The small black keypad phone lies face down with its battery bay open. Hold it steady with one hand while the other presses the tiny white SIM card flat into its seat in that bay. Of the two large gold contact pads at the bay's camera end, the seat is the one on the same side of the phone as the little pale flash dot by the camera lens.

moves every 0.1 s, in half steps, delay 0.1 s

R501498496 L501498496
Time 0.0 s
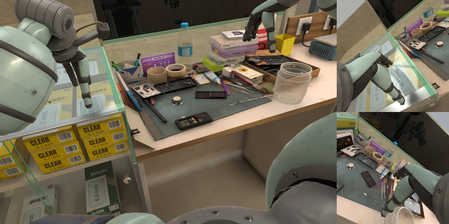C535 R563556412500600500467500594096t515488623i521606624m504606625r487607622e645544368 L445564365500600499533499406096t515512623i521394624m504394625r487393622e426558276

Lm500502500
L501498498i498500500m500519499r500511501
Li496500500m500544485r500542494
Li495500500m501556462r502564467
Lm502542456r503552448
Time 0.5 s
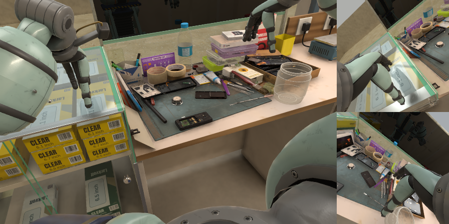C535 R563556412500600500467500594096t515488623i521606624m504606625r487607622e645544368 L445564365500600499533499406087t515512623i518395624m504426618r487421620e426558276

Li498500500m502519468r503525455
Lr501504475
Lm501501494
Lm500500495r500499496
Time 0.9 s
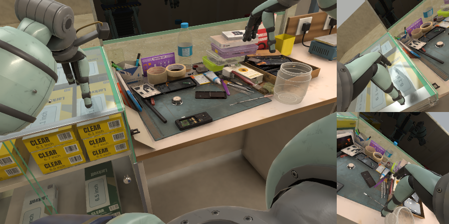C535 R563556412500600500467500594096t515488623i521606624m504606625r487607622e645544368 L445564365500600499533499406072t515512623i516395624m506457579r490460569e426558276

Rm500498500
Ri498500500m500481499r500489501
Ri496500500m500456485r500458494
Ri495500500m502444462r502436467
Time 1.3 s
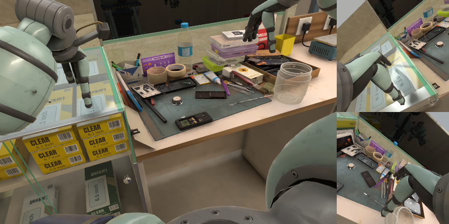C535 R563556412500600500467500594096t515488623i520606624m504595625r487600622e645544368 L445564365500600499533499406072t515512623i516395624m506456574r490460566e426558276

Rm502458456r503448447
Ri498500500m502481468r502476456
Rr501496478
Rm500499493r500499493
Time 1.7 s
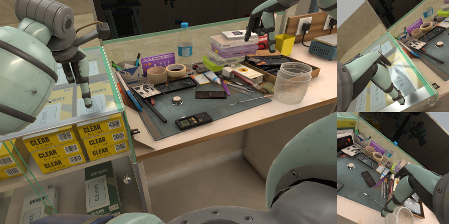C535 R563556412500600500467500594071t515488623i516604624m506544580r490540572e645544368 L445564365500600499533499406072t515512623i516395624m506456574r490459566e426558276

Ri499500500m500500495r500500495
R489498496500494500500t500503501i499496501r500501496 L505496497t500496501i500503501
R471500493497484501500t500507501i500493501 L513494498501500496500t500493502i500507502
R453500489497474501500t500510501i500490501 L527494502502500494500t500490501i500510501
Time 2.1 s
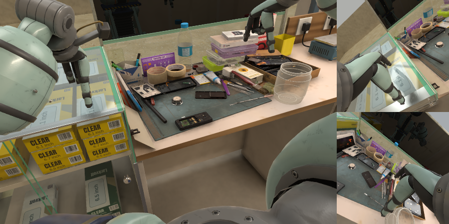C535 R561556411500600500464500593069t515489623i515603625m506544574r490540566e644544368 L445563365500600499533499406069t515510624i516396624m506456574r490459566e426558277

R440504489495468503500t500511500i500490500 L536494505502500492500t500489501i500511501
R435506488495464503500t500510499i500490496 L548494507505500491500t500489500i500510500
R435512488495464503500t500510495i500490491 L556494509506500487500t499490500i499510500
R435514488495464503500t500511488i500490487 L562500509505500485500t500497500i500504500
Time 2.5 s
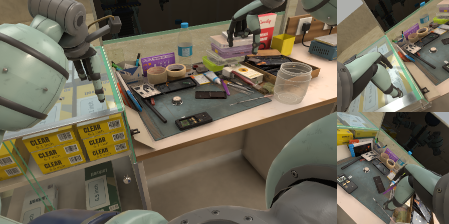C535 R549558409499600496443503582048t515503624i515588623m506544574r490540566e637545370 L454562367506600502533500406049t515497625i516410626m506456574r490459566e428559280

R437518488495464503500t501511484i501491486 L564504510505500485500t500497500i500504500
R437522488497462503500t500509487i501491491 L564512510506500487500t500501500i500501500
R439528487497462503500t500508493i501490496 L562516509506500487500t500495500i500505500m500500499r500500498
R441532488495464503500t500509497i501490499 L560522509505500485500t500501500i499500500m500500501r500501500
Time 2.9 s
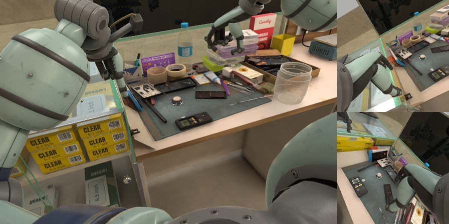C535 R535562407499600492423504563029t516516608i516576608m506544574r490540566e627548372 L467564370516599506533500406044t515494625i515415626m506456574r490459566e431563285

R443534488495464503500t502510499i501495500 L558526510505500485500t500498500m500500501
R445538489495464503500t502509500i501495500 L556532509505500485500t500499500i500503500m501500500
R447540489495464503500t500498500i500499500 L552536508506500487500t500493500i501508500m500500497r500499498
R451544489495464503500t499497499i500496498m500500498r500500498 L550540508506498487500t500500499i500499500m500500499r500499500
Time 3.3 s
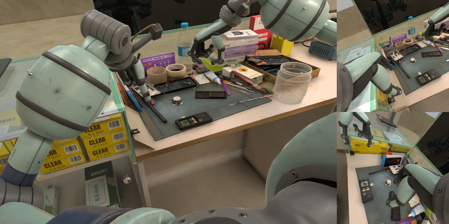C535 R523570405500599488409505541014t518527607i517568608m506544574r490540566e617552372 L480570373526596509534500406040t515492625i515417626m507456574r490460566e435570288

R451546489496464505500t499496500i500498500m501500500r500499500 L549544505505498485500t500501500i500496500
R455550490495464503500t500502500m500500501r500500501 L544546506505500485500m500500502
R459552491495464503500t501504500i500499501r500500501 L541548505506500487500t500501500m500500501
R461554490495462503500t501505500 L532548504506500487500
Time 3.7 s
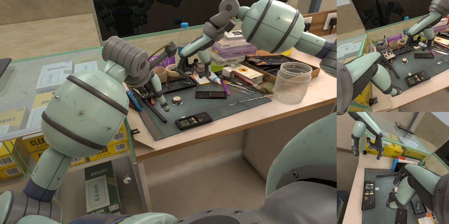C535 R512580404502599484401505515015t517524607i517566608m506543574r490540566e606556371 L490580375536592513534500406041t515492625i515415626m506457574r490459566e439578287

R466556489497462503500t500501500 L527546502504500489500
R470556488497464503500t500502499i500496498m500500499r500500499 L522538503503500490500
R474558490495464503500t500501500i500499500m500501500r501500500 L518532502505500491500
R482552490496468501500i500499500m500501500r501500500 L513526500504500493500
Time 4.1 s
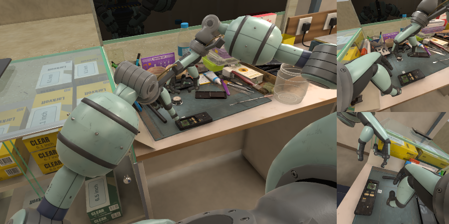C535 R505593402505598482401502487011t517527606i518564607m506543574r490540566e594559368 L495589376543589516534500406041t515492624i515415626m506457574r490459566e442586284

R489540488497476501500i500502501m500500501r500500501 L507520498
R497522491499486502500t500501500i500501500e444476486 L505510497501500498500
Rr499500500
hold
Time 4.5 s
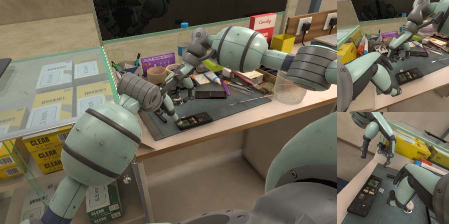C535 R502601402507598480404501472010t517529606i518565608m506544575r490540566e583558365 L497593377545588517534500406041t515492624i515415626m506457574r490459566e444589281

hold
hold
R504498493500500500500
hold
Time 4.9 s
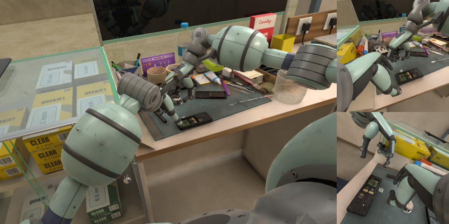C535 R502601402507598481404501472010t517529606i518565608m506543575r490540566e583557365 L497593377545588517534500406041t515492624i515415626m506457574r490459566e444589281

L501498496
hold
R505496491
hold
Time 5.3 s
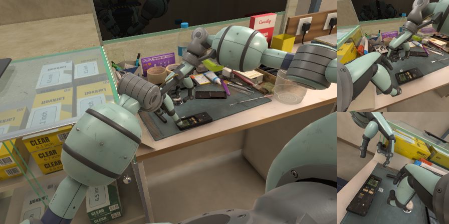C535 R502601402507598481404501472010t517529606i518565608m506543575r490540566e582557365 L497593376545588517534500406041t515492624i515415626m506457574r490459566e444589281

hold
R508502482502498501500
R509510471502496501500
R510520468500494500500
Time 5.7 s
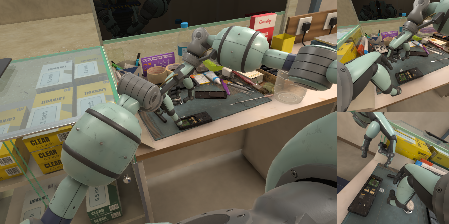C535 R503601400507598481404501471010t517529606i518565608m506543575r490540566e584558365 L497593376545588517534500406041t515492624i515415626m506457574r490459566e444589281

R512524470500494500500
R510526476500494500500
R507528483
R504524489500498500500
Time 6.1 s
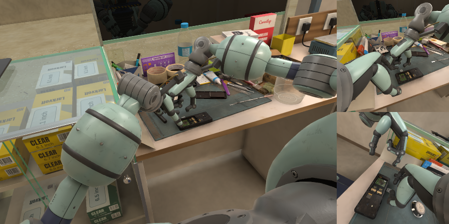C535 R504607396507598482406501467010t517529606i518565608m506543575r490540566e588563365 L497593376545588517534500406041t515492624i515415626m506457574r490459566e444589281

R504520493
R504514495
R504510495
hold
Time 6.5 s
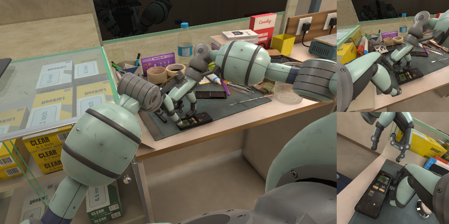C535 R504611395508598482406501466010t517529606i518565607m506543575r490540566e588566365 L497593376545588517534500406041t515492624i515415626m506457574r490459566e444589281

hold
L501498498
hold
Rt500501501i499499501
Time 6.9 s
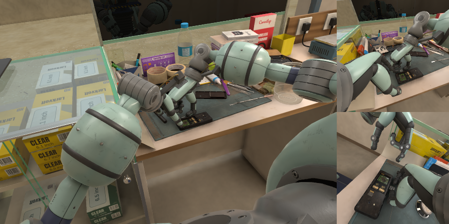C535 R504611395507598482406501466010t517529606i518565607m506543575r490540566e587566364 L497593376545588517534500406041t515492624i515415626m506457574r490459566e444589281

Rt500505501i500496501
Rt500505500
R504504495i500495500
Ri501495500
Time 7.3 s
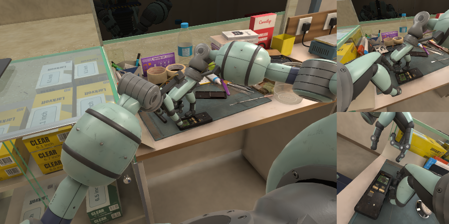C535 R504611395507598482406501466005t517532607i518562608m506543575r490540566e587566364 L497593376545588517534500406041t515492624i515415626m506457574r490459566e444589281

Rt500501500
Rt500501500i500496500
Rt500502501i500496501
Rt500499500i499500500
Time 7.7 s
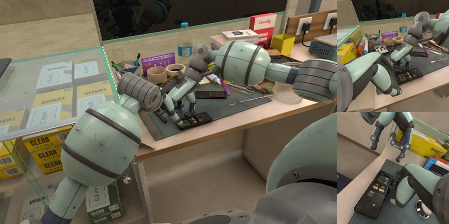C535 R504611395507598482406501466001t517534606i518558607m506543575r490540566e587566364 L497593376545588517534500406041t515492624i515415626m506457574r490459566e444589281

Rt500501499i500498499m500500498r500500499
Rt501502498i501497498m500500497r500500497
Rt501503499m500500497
Rm500500497r500500497
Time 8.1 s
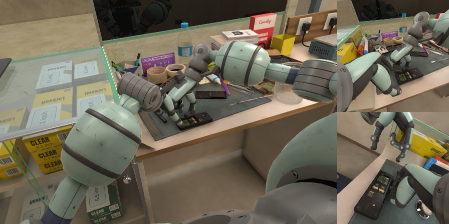C535 R504611395507598482406501466001t518534606i519557607m506543572r490540564e587566364 L497593376545588517534500406041t515492624i515415626m506457574r490459566e444589281

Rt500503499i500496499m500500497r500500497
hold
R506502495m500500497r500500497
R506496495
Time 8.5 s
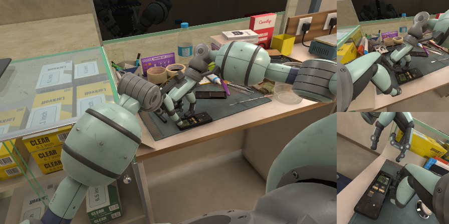C535 R504611395507598482406501466001t517534606i518557607m506543569r490540561e587566364 L497593376545588517534500406041t515492624i515415626m506457574r490459566e444589281

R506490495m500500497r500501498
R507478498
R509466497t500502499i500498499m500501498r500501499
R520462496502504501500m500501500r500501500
